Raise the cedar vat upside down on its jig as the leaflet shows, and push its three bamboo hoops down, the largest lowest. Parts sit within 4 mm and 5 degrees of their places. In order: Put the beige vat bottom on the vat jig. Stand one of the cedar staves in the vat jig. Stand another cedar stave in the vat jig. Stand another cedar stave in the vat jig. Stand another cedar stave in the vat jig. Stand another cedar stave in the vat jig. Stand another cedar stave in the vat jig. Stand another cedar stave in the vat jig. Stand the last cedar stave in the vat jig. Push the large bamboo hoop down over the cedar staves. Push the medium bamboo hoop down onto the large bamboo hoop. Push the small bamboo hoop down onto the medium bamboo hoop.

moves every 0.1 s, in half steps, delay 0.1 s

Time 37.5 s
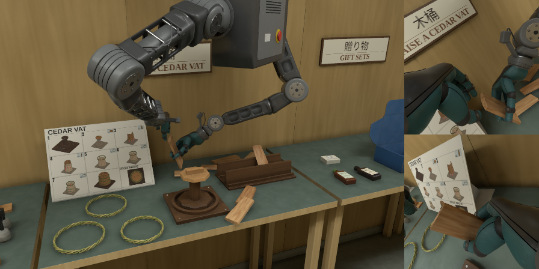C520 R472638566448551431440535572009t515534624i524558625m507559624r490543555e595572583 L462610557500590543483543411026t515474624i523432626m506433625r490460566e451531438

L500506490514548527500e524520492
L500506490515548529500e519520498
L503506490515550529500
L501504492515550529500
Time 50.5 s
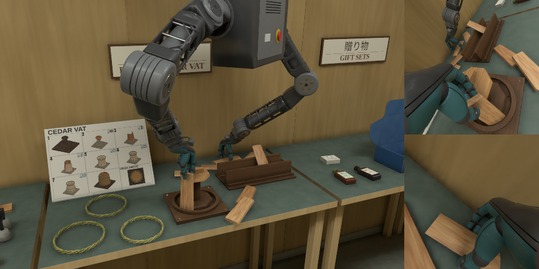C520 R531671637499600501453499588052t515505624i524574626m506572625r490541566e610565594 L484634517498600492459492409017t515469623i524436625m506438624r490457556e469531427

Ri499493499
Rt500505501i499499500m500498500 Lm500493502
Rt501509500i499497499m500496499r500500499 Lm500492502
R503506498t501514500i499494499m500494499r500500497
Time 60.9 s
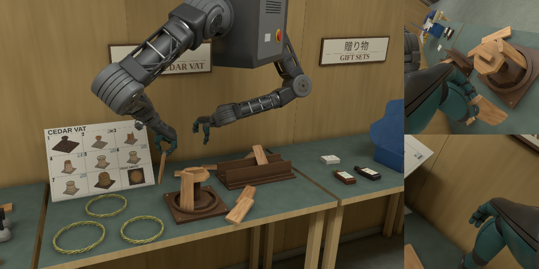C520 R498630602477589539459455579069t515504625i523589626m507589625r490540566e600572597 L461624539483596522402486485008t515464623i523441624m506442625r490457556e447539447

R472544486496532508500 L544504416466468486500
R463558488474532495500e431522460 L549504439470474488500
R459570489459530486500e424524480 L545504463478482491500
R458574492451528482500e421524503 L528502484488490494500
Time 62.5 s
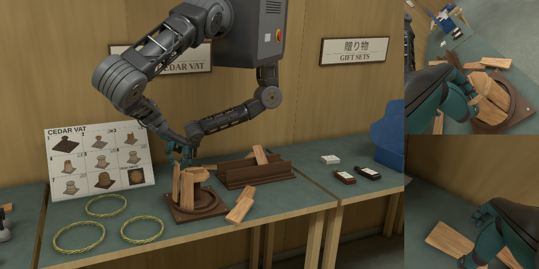C520 R486663597500600502493498600069t515504625i523589626m507589625r490540566e569580592 L475627525493600501405494470008t515464623i523441624m506442625r490457556e450536442

R500546500 L510510503
R500534500
R502524499500498500500 L502502499502500499500
R500512500
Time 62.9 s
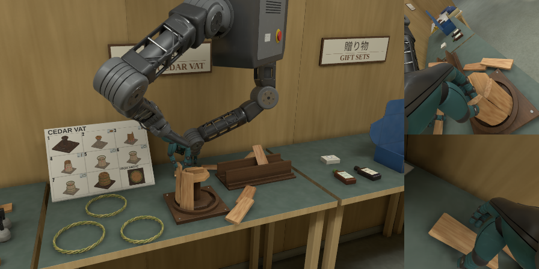C520 R486670597501600501492499600069t515504625i523589626m507589625r490540566e566580592 L476628525494600502405495470008t515464623i523441624m506442625r490457556e450537442

hold
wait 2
L498502501
L498506501
L501508502
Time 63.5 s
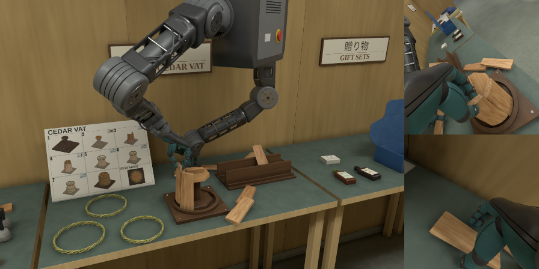C520 R486671597501600501492499600069t515504625i523589626m507589625r490540566e565580592 L476629525494600502405495470008t515464623i523441624m506442625r490457556e450537442

L500510500
L500510500
L500510500
R500502500 L500510500
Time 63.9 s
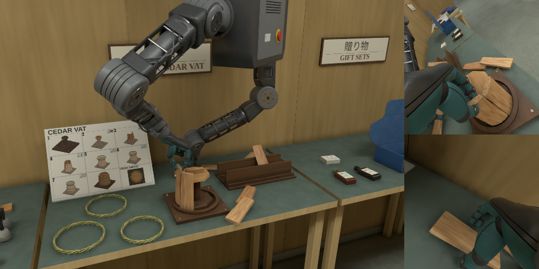C520 R486671597501600501492499600069t515504625i523589626m507589625r490540566e565580592 L476631525494600502405495470008t515464623i523441624m506442625r490457556e451538443

R500506500 L500510500
R498508501 L500510500
R498510501 L500508500
R499510498 L500506500
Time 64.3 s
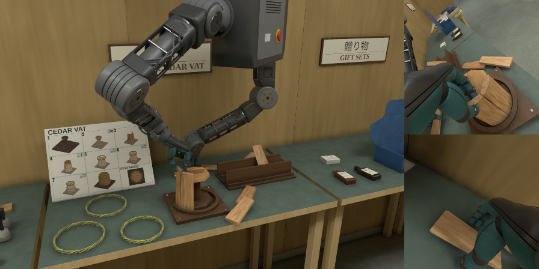C520 R486672598501600501492499600070t514504625i523589626m507589625r490540566e565580592 L476633525495600502405495470008t515464623i523441624m506442625r490457556e451539443

R500500500 L500500500
Rt502501500
R502500499
hold
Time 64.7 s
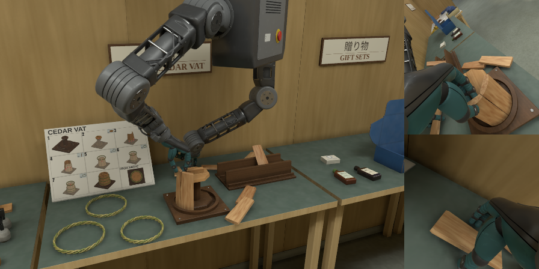C520 R486672598501600501492499600069t515504624i523589626m507589625r490540566e565580592 L476633525495600502405495470008t515464623i523441624m506442625r490457556e451539443

Lt500481493m500511495
hold
Lt500482493i499509497m499510495
R500502500 Lt500485495i499507498m499508496
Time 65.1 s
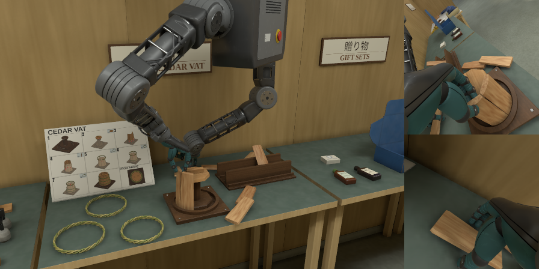C520 R486672597501600501492499600069t515505624i523589626m507589625r490540566e565580592 L476633525494600502405495470008t515464623i523442624m507442625r490457556e451539443

R500504500t501505500i500498500m500495500e495502509 Lt500489496i499505498m499506497
R502504499503500500500i500497500e493502510 L497498500t500496499i499502499m500503499
Rt501505500m500495500 L493498498t500501500i500499500m501499500
Rt501505500i500497499m500495500 Lt500503500i500497500m501497500
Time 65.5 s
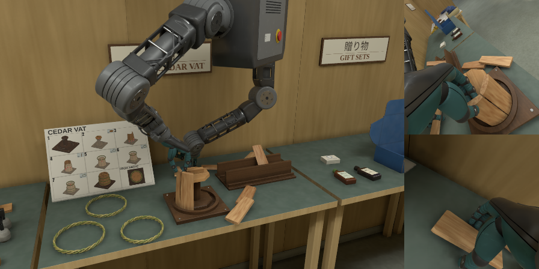C520 R486672597500600502492498600064t514506624i523587626m507585625r490540566e564581594 L476633525494600502405495470009t515465624i523441625m506441625r490457556e451539443

Rt501505500m500495500 Lt500503500i500496500m500496500
Rt501506500i501496500m500495500
R502504503502502499500i501495500m500495500 Lt500502500i500499500m500497500r500501503
Ri500495500m500495500 Li500499501m500498500r500501505
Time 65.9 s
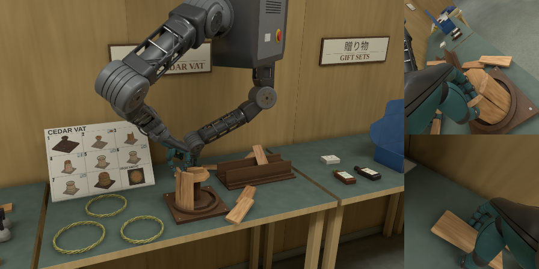C520 R486672597500600502492498600058t514507624i524583625m506579625r490540566e564581593 L475633525494600502405495470016t515468624i523437625m507437625r490457556e451539443

Rt501506500i500495500m500495500 Lt500502501r500501505
Rt501506500i500495500m500495500 Lr500501505
Rt501501500i500495500m500495500 Li500499500r500501505
Ri500495500m500499500 Lr500502504
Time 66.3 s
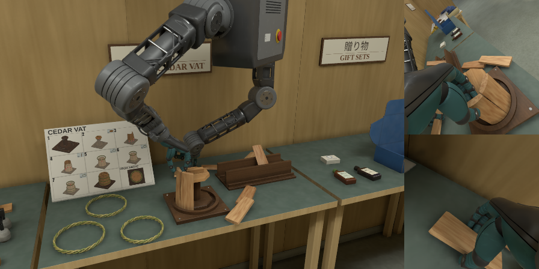C520 R486672597501600502492499600051t514509624i524576625m506573626r490540566e564581593 L475633525494600502405495470020t515471624i523436626m507436625r490458562e451539443

Ri500495500
R501504502i500499500
Rt501507500m500497499 Lr500500501
Rt501512500i499497500m500495499r500500497
Rt502515499i499495499m500494498
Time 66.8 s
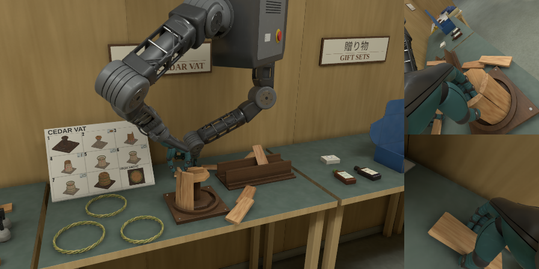C520 R486672597501600502492498600048t514509624i524573626m507572625r490540564e564581593 L475633525494600502405495470020t515471624i523435625m507436625r490460566e451539443

Rt502515500r500500497
Ri500494499m499493499r500500497
Rt502515499
Rr500500497
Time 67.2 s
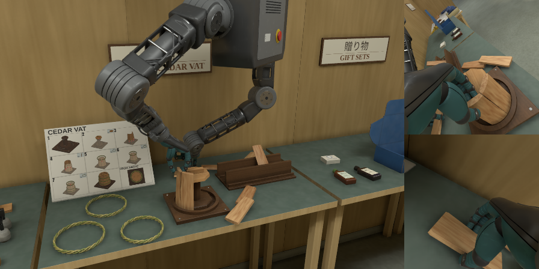C520 R486672597501600502492498600047t514509624i524573625m506571626r490540561e564581593 L475633525494600502405495470020t515471624i523435625m507436625r490460566e451539443

Rm500494498r500501497
hold
Rr500501497
hold
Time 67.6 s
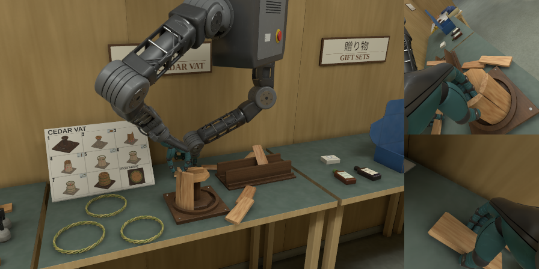C520 R486672597501600502492498600047t514509624i524573625m506571625r490542558e564581593 L475633525494600502405495470020t515471624i523435625m507436625r490460566e451539443

R502502503 L500496500
R502500503r500501499 L500492500
R502492503 L503478500
R503484500 L503468500t500503500i500497500m499497500
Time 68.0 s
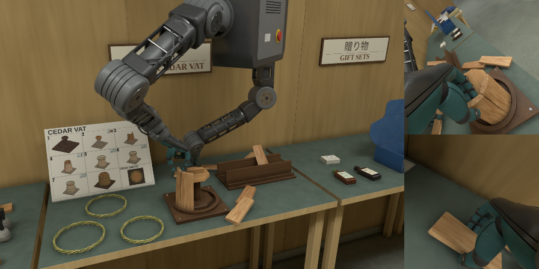C520 R486671598501600502493498600047t515510624i524573625m506571625r490543556e564581594 L475631525494600502405495470020t515471625i523435625m507436625r490460566e451538442

R502476499 L502472503503502500500
R500472500 L503486508503504500500m500498500
R501474502497504502500 L506494511506504501500
R503482500491510505500 L507496512506504501500
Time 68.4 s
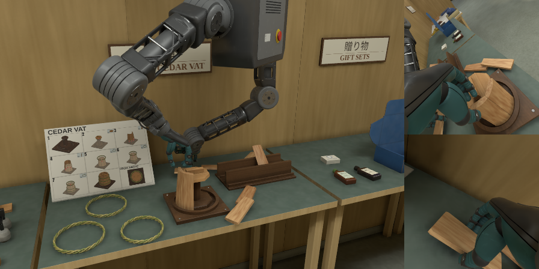C520 R486666598500600502493498600047t515510624i524573625m506571625r490543556e567580594 L476627526494600504404496472026t514474625i523432626m506433625r490460566e450537442

R506486498480520510500 L508494514508508501500
R508482501471528515500e530500520 L511492521513510500500
R511478501463534518500e536500540 L515492526516512501500
R513476500462538519500e537498552 L514492527517514502500
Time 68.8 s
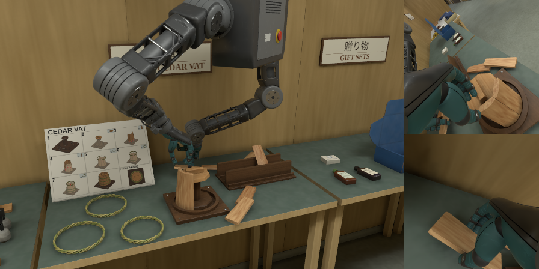C520 R487662597488597482513520597047t515510624i524573625m506571625r490543556e573580597 L479625531494599514402497478026t514474625i523432626m507433625r490460566e450538443

R516476495460540521500e541494549 L515490529517514502500
R516478495460540521500t500514499i499494499e542492548 L516488531517514502500
R516478495459540519500e547490532 L518488534518516504500
R516478495459540519500 L517488532520516503500
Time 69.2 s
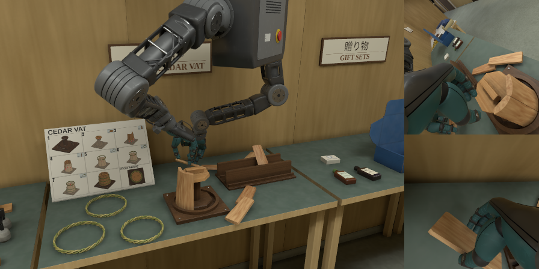C520 R489657595469588465532545584047t514510624i524573625m506571625r490543556e582579606 L481623537494597525401497487026t514474625i523432626m507433625r490460566e450540444

R518480491459538519500e559482478 L514490532520516503500
R518482491460538521500 L516490533520516503500
R518482491460540521500 L517490535520516503500
R517480492462540519500 L516488533520516503500
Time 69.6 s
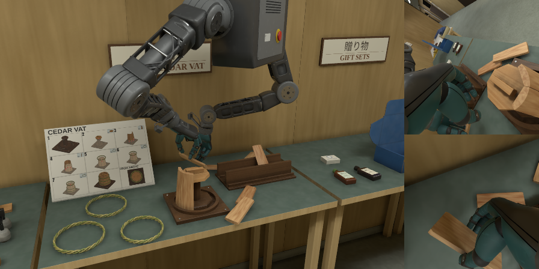C520 R492653593446571454544570557047t514510624i524573625m506571625r490543556e593575601 L485621544496592538400496498026t514474625i523432626m507433625r490460566e450543447

R518480491462540519500 L516488533520516503500
R517482489460540521500 L516488533520516503500
R519482488460540521500 L517490535520516503500
R517482487460540521500e546472485 L517490535520516503500
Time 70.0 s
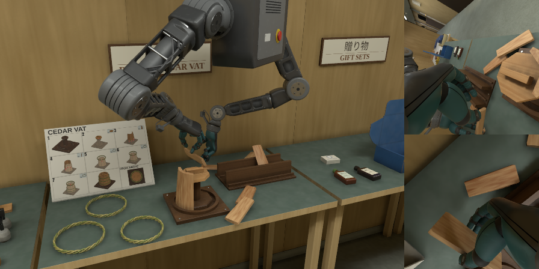C520 R495648591425549456544587522047t514510624i524573625m506571625r490543556e603570596 L488618552499586551401494509026t514474625i523432626m507433625r490460566e450546449

R516482485460538521500 L516490533520516503500
R517482487460538521500 L517490532518516501500
R517482487460540521500 L515490529517514502500
R516482485460540521500 L515490529517514502500
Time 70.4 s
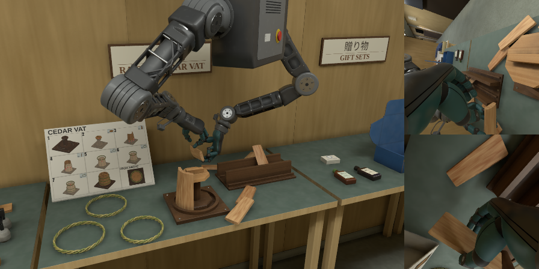C520 R497643588407524472530594482047t514510624i524573625m506571625r490543556e611564593 L492616559505578562402490520026t514474625i523432626m507433625r490460566e450549453

R515482483461540522500 L512492529515514503500
R515480483461538522500 L511492527514512502500
R515482483466534518500 L507494520511510501500
R510484487471528515500e518488547 L505496514508506501500
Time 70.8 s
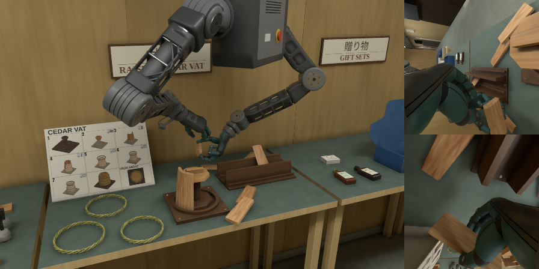C520 R500639586401508491511589456047t514510624i524573625m506571625r490543556e617560594 L494614564509573568404487526026t514474625i523432626m507433625r490460566e450552456

R507484487473526514500 L503498508506504501500
R510488490473526514500 L503498508
R511488484468530514500 L505498506504504499500
R507484487471530515500e500484399 L505498506
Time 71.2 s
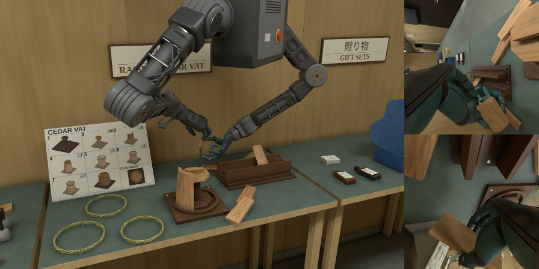C520 R502635584401498512490577437047t514510624i524573625m506571625r490543556e619558594 L495613566511570571405486528026t514474625i523432626m507433625r490460566e450553457

R505486491479524511500e498486426 L501498504503502500500
R503490498489514509500e498492468 L500500503
Re497496487
hold
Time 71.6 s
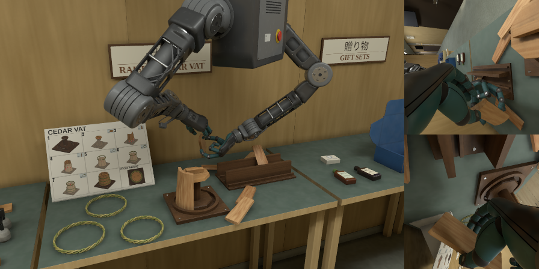C520 R502634583402494521481572433047t514510624i524573625m506571625r490543556e618555584 L495613567511570571405486529026t514474625i523432626m507433625r490460566e450553457

hold
hold
L503502508497500502500
L507506515494498502500
L507514522494498502500
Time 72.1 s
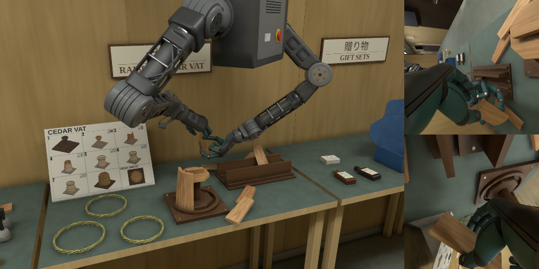C520 R502634583402494521481572433047t514510624i524573625m506571625r490543556e618555584 L496614568510571570405485529026t514474625i523432626m507433625r490460566e451554459

L506520524t501495500i500505500m500505500
L503518520497500500500t501493499i500503499m500503499r500500499
L501512514t500496500i500504500m500504500r500500499
L499506506t501493498i500504499m500504499
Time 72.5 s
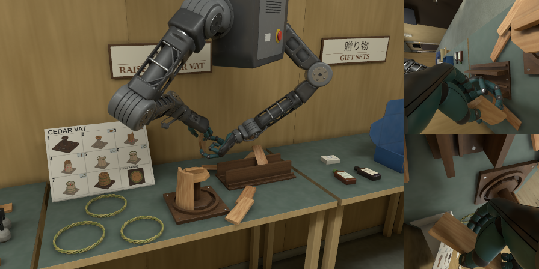C520 R502634583402494521481572433047t514510624i524573625m506571625r490543556e618555584 L497617572510572568405486528018t515469624i523436625m507436625r490460566e451558464

L501502502t500501500i500502500m500501500r500500501
Lr500500501
Lt499499501i500503501m500504501
hold
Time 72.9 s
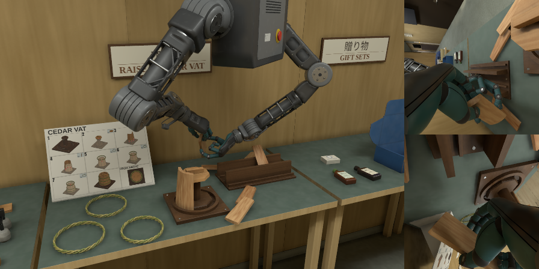C520 R502634583402494521481572433047t514510624i524573625m506571625r490543556e618555584 L497618572510573568405486528014t515468624i523439625m507439625r490460566e451558464

Lt500496500i500505500m500505500
Lt500499499i500502499m500502499
Lt501490497i499505498m499505497r500500498
Lt502481493i499508497m499509496r500500497
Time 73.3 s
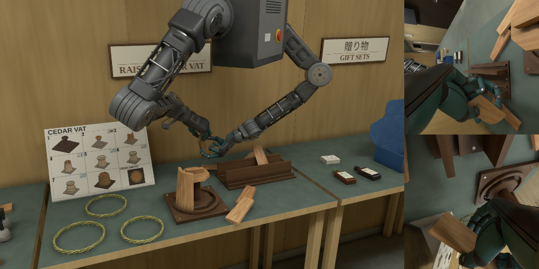C520 R502634583402494521481572433047t514510624i524573625m506571625r490543556e618556584 L497618572510573568405486528009t515466624i523442625m506442625r490460565e451558464

Lt503475491i498511496m499511495r500500497
Lt503477491r500500497
Lm499512494r500500497
Lr500500497
Lr500500497
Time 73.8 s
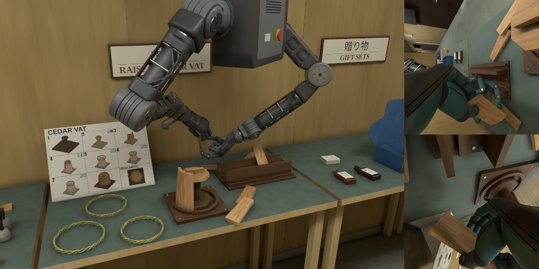C520 R502634583402494521481572433047t514510624i524573625m506571625r490543556e618555584 L497618572510573568405486528007t515464624i523442625m506442625r490460561e451558464

hold
Lr500499497
Rt500511500i500496499m500495499
Rt500504500i500499500m500498500
Rt500499500i500501500m500501500 Lr500499499
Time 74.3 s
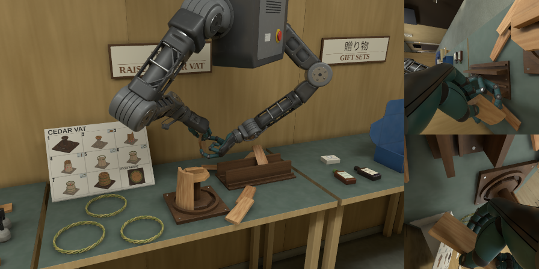C520 R502634583402494521481572433048t514509624i524573625m506572626r490543556e618556584 L497618572510573568405486528007t515464624i523442625m506442625r490459557e451558464

Rt500497500i500503500m500503500
Rt500495500i500505500m500505500 L500500500
Rt501487500i500517500m500520500r500498504 Lt502478491r500499499
Rt501493500m500517500r500497506
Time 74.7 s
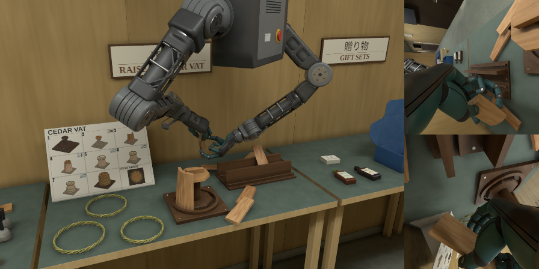C520 R502634583402494521481572433070t514500625i524585626m506585626r490541558e618555584 L497618572510573568405486528007t515464624i523442625m506442625r490457556e451558464

Rt501499500r500498507
R501500502t500499500i500507500m500507499r500500506
R507500500t500498500i500505500
R518502497t500498500e508492501
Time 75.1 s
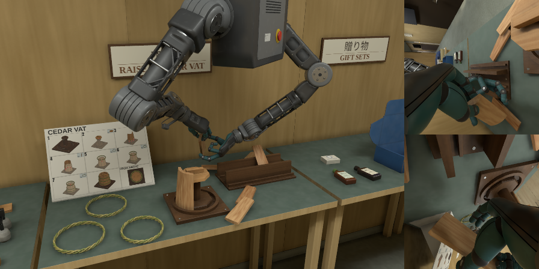C520 R503634583402494521481572433082t515498624i524595626m506595625r490540565e619555584 L497618572510573568405486528007t515464624i523442625m506442625r490457555e451558464

R530502492r500500501e515486503
R537502492500498500500t500505500i500496500m500495500e519484505 L499500498498500501500
R528498496504494499500e515488513 L490498487492500503500
R514494505511488501500t500504500i500496500m500495500e512494529 L478496471483502508500
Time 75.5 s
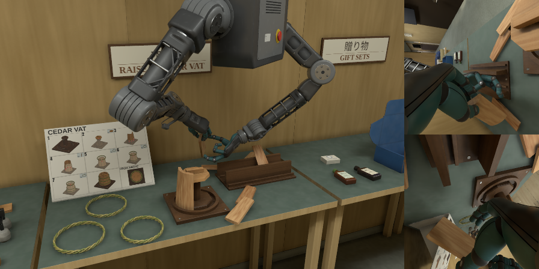C520 R509634582402494519483573434074t515502625i524592626m506591625r490540566e622553585 L495618570509575566405486529007t515464624i523442625m506442625r490457555e451558464

R505488514522478503500i500500499m500499500e514498555 L460494448469504512500
R506484521532468503500t500506500i500498500m500497500r500500499e517498581 L445494426455504514500
R506478524538462504500t500502500i500499500m500499500r500500501 L434498414447504516500
R504476525541458504500t500506500i500496500m500496500r500500499 L432506411443504518500
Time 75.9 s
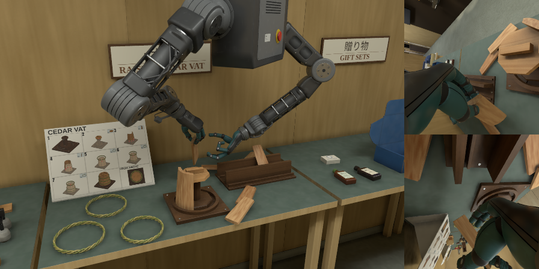C520 R510631584400491498493584447068t515506625i524590625m506589625r490540565e625552600 L486617557503590544407486535007t515464624i523442625m506442625r490457555e446552462

R505476526541458504500t500499500i500499500m500501500r500500501 L437520415443506518500
R505476526541458504500m500501500 L444532424446504519500
R505478519535464503500 L461532449460504513500
R502482516530470502500 L479526473475502507500
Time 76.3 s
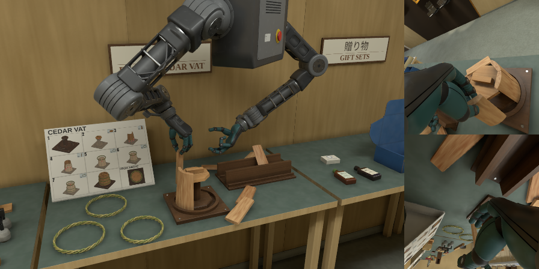C520 R511625588406494466503596474068t515505625i524589625m506589625r490540566e623548626 L474623541493599510410489543007t515464624i523442625m506442625r490457555e442550465

R503484513526474500500e467476604 L489520486485502504500
R503480518530470502500e485476559 L493514490490500503500
R503474520535464503500e506476518
R504474522540460502500
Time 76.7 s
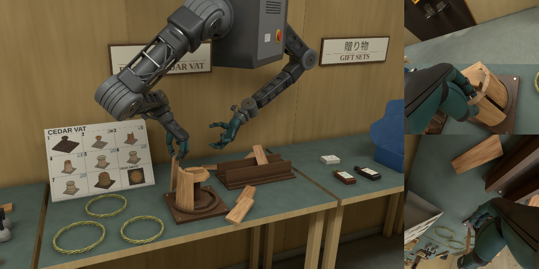C520 R512622591415501448505600493068t515505625i524589625m506589625r490540566e620543640 L473625539491600504410490543007t515464624i523442625m506442625r490457555e442551467

R503474523542458503500
R503474523544458504500
R503472523541458504500
R501474522541460504500
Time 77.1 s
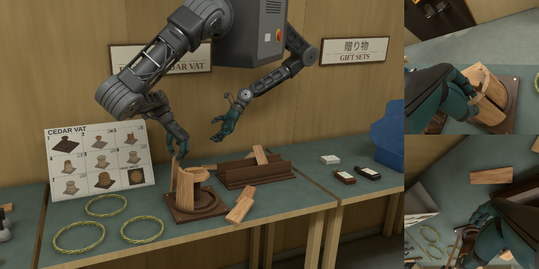C520 R514617595436520426500597526068t515505625i524589625m506589625r490540566e621539644 L473625539491600504410490543007t515464624i523442625m506442625r490457555e442551467

R501478522541462501500
R502496519544466494500 Lt501478491i498512495
R503516520546474487500
R503538520549484482500
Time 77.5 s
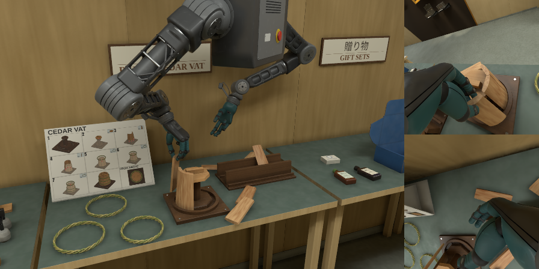C520 R515618599454546424496584554068t515505625i524589625m506589625r490540566e619540645 L473625539491600504410490543007t514464624i523442625m506442625r490457555e442551467

R506554521551490478500
R506564521553494474500
R506566521553494474500
R505568519553494474500
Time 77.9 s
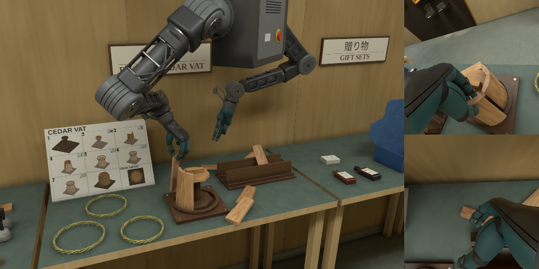C520 R517630604467574441504563578068t515505625i524589625m506589625r490540566e616552634 L473625539491600504410490543007t514464624i523442625m506442625r490457555e442551467

R503568518553494474500
R504570515555496473500
R503570513555496473500
R503570510550494474500
